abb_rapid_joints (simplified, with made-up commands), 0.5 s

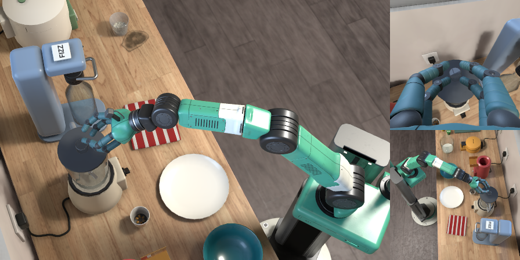R joints 71 35 58 23 30 63, 358 -709 406, 46 -73 -51, -85 -53 0, 18, tips 19 -17 146, 18 17 146, -18 17 147, -18 -17 147. Torso joints 969. Camera 873 -166 1870, -41 -18 -89, -46 89 3
MoveAbsJ [70.8,35.1,57.7,22.7,30.1,63.4], v10, fine, tool0;
g_MoveTo 17.9;
Set_thumb [18.7,-17.1,146.5];
Set_index [18.4,16.7,146.4];
Set_middle [-18.4,17.1,146.7];
Set_ring [-18.4,-16.7,146.5];
Set_torso [969.3];

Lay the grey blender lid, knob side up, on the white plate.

MoveAbsJ [70.6,36.4,56.8,22.8,29.5,63.2], v20, fine, tool0;
Set_thumb [18.7,-17.2,146.4];
Set_index [18.4,16.3,146.5];
Set_middle [-18.4,17.0,146.8];
Set_ring [-18.4,-17.0,146.6];
